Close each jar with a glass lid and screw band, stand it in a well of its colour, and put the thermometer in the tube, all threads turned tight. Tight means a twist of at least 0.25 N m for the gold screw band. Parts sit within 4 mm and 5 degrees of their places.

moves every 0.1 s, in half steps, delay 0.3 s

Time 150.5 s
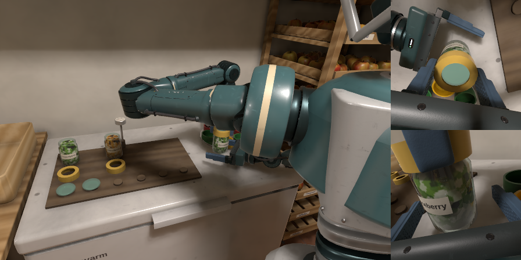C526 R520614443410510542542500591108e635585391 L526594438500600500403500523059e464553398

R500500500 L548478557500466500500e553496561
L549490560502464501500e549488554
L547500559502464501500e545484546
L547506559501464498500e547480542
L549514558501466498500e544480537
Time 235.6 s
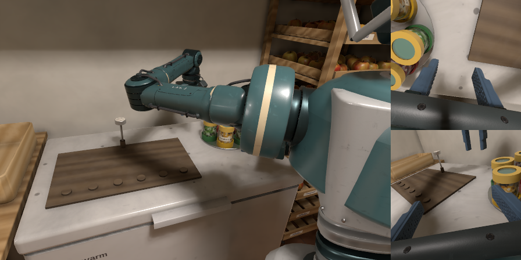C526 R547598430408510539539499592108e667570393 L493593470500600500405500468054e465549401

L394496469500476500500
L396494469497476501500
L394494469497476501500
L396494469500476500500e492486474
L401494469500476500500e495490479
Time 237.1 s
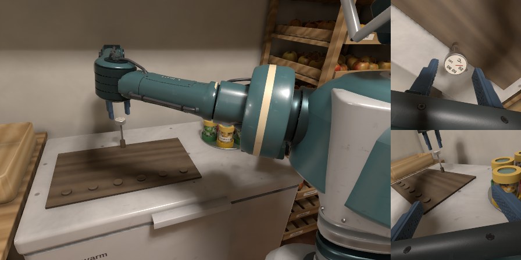C526 R547598430408510539539499592108e667570393 L432590450500600500432500427054e456536380

L502536501
L500530500
L500524500
L500518500
L502512501
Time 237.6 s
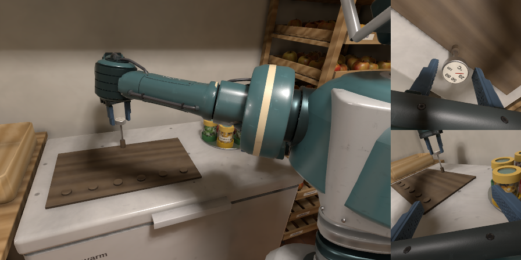C526 R547598430408510539539499592108e667570394 L432597450500600500432500427054e456536380

L500506500
L500502500
hold
L500500500500500500460
L500500500500500500460
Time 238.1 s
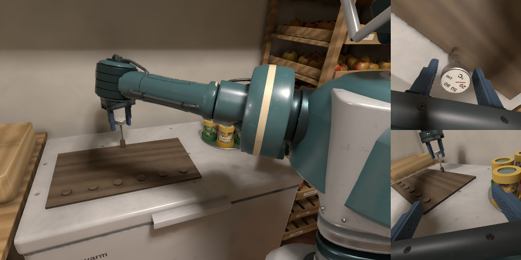C526 R547598430408510539539499592108e667570393 L432601450500600500432500427054e456536380

L500500500500500500460
L500500500500500500460
hold
hold
L500496500
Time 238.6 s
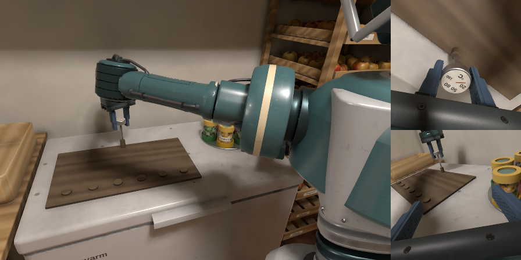C526 R547598430408510539539499592108e667570393 L432601450500600500432500427039e456536380

L500480500
L502460501
L509434503
L523414508
L552418516
L577432523
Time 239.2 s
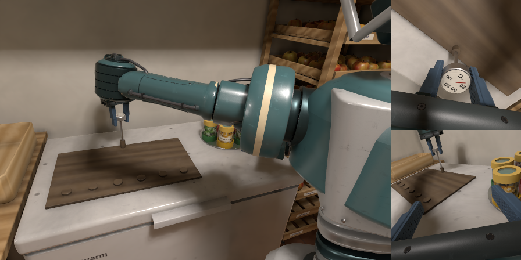C526 R547598430408510539539499592108e667570393 L432595450500600500432500427039e456536380

L594456529500500500500
L599474533
L605486533
L605494533
L607496534
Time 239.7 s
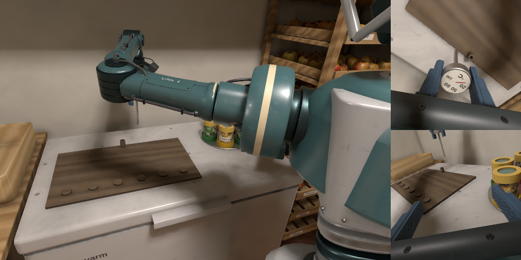C526 R547598430408510539539499592108e667570393 L450578456500600500432500427039e457537382

L605496533
L607498534
L604498535
L604496535e542522562
L605496533e546512561
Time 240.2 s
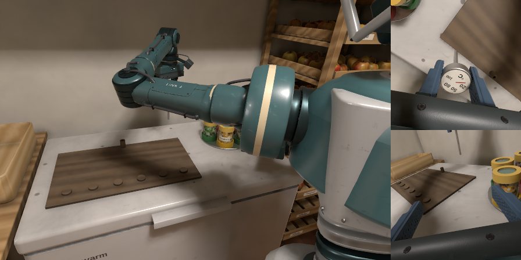C526 R547598430408510539539499592108e667570394 L478576466500600500432499427039e462544395

L605496533e548502557
L605498533e550488556
L605496533e551478552
L603496532e555478549
L601496532503500499500e559480549
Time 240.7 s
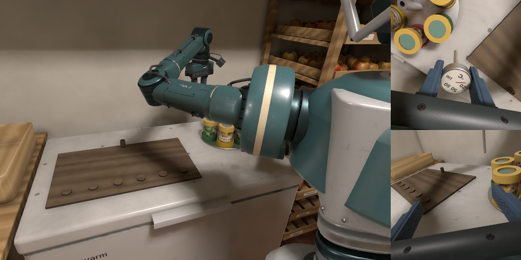C526 R547598430408510539539499592108e667570394 L506576475500600499432499427039e474549413

L594498529e557482542
L570498523e548486532
L544498514
L519500507
L506500502
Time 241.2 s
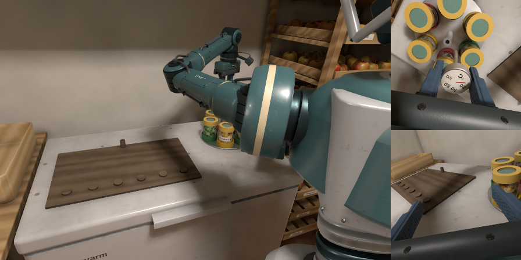C526 R547598430408510539539499592108e667570394 L533575484500600500432500427039e489544426

hold
hold
L500502500
L501506498
L503510499
L503512499
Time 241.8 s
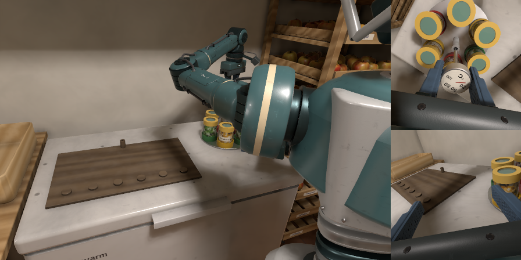C526 R547598430408510539539499592108e667570393 L537575485500600500432500427039e493543429

L503512499
L503510499
L500510500
L500512500
L500512500
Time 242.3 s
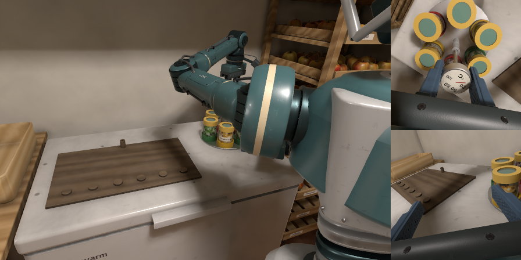C526 R547598430408510539539499592108e667570393 L537578485500600500432500427039e493544429

L500508500
hold
hold
L500512500
L500526500
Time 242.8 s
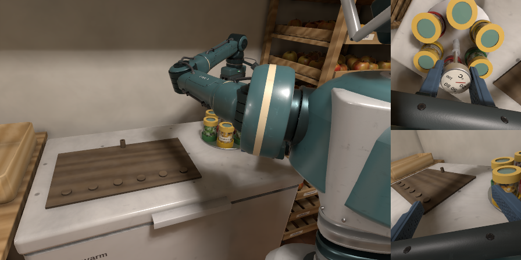C526 R547598430408510539539499592108e667570393 L537580485500600500432500427039e493545429

L500542500
L500550500
L500554500498500499500
L500552500
L503546499
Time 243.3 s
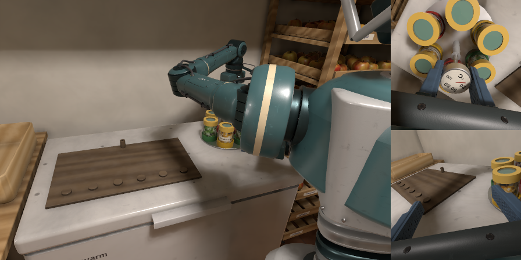C526 R547598430408510539539499592108e667570393 L537587485500600500432500427039e492548428

L503538499
L501532498
L503526499
L503520499
L503512499
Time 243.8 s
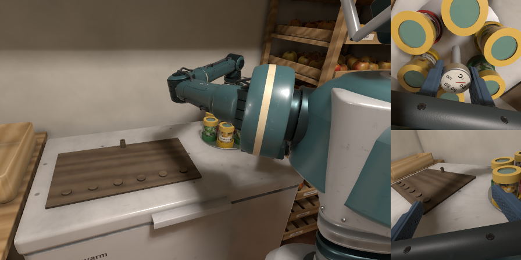C526 R547598430408510539539499592108e667570393 L537599485500600500432500427039e491553427

L503506499
L503504499500500500519
hold
hold
hold
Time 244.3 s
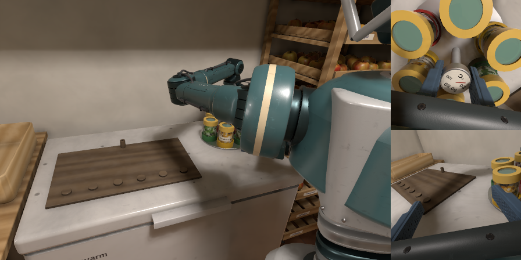C526 R547597430408510539539499592108e667570393 L537603485500600500432500427039e492554427

L498496499
L500486500
L500470500
L500450500
L500436500500500500523e502474505
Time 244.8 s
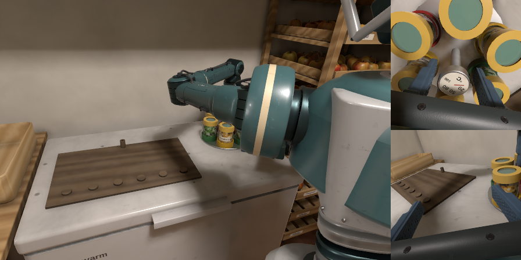C526 R547598430408510539539499592108e667570393 L537603485500600500432500427058e491554427

L500430500e502468505
L500436500
L500450500
L500468500
L498486499
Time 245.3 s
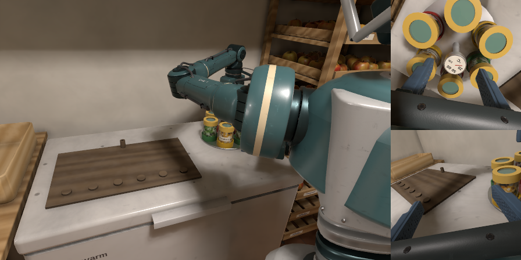C526 R547598430408510539539499592108e667570393 L537588485500600500432500427073e492549428

hold
L500500500
hold
hold
hold
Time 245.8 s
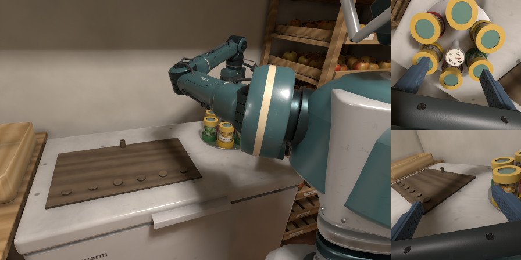C526 R547598430408510539539499592108e667570394 L537582485500600500432500427081e493546429

hold
hold
hold
hold
hold
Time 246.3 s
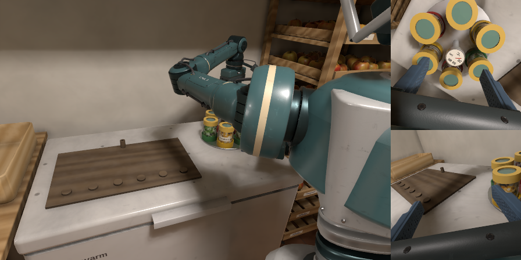C526 R547598430408510539539499592108e667570394 L537582485500600500432500427081e493546429

done
